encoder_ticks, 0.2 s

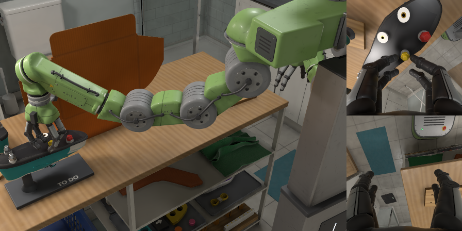R joints 24 -29 83 62 113 156 -1, 416 -342 113, 0 0 -100, 0 100 0, 126, tips 18 -74 147, 18 74 147, -18 74 147, -18 -74 147. L joints 57 45 23 51 100 165 93, 383 688 194, -5 4 -100, -68 -73 0, 24, tips 18 20 147, 18 -20 147, -18 -19 146, -18 20 147. Torso joints 745. Base. Camera -613 790 982, 71 -38 -59, -47 -88 1
2317,1713,2994,2755,3331,3826,2039,126,18,-74,147,18,74,147,-18,74,147,-18,-74,147,2694,2556,2308,2634,3191,3926,3107,24,18,20,147,18,-20,147,-18,-19,146,-18,20,147,745,0,0,2048

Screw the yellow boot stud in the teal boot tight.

2316,1713,2994,2755,3331,3826,2039,126,18,-74,147,18,74,147,-18,74,147,-18,-74,147,2694,2530,2376,2571,3186,3935,3428,23,18,18,147,18,-19,147,-18,-19,146,-18,18,147,745,0,0,2048
